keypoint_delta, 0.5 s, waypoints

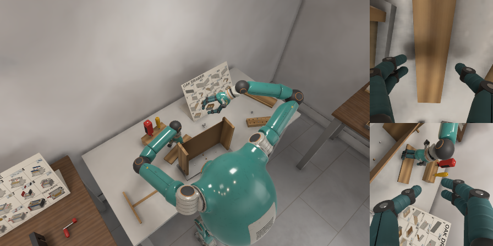R 111 1040 875, -75 66 -8, -66 -72 20, 34, tips 0 -26 146, 12 25 147, -12 25 146. L -73 1352 810, 0 100 0, -79 0 61, 83, tips 0 51 145, 12 -50 146, -12 -49 146. Base. Camera 1403, -1 80 60, 100 2 0

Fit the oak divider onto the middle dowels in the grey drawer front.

R500500500497497501503503499t500500500i500500500m500500500 L500537500504499498497500503t500500500i500500500m500500500 B500500500
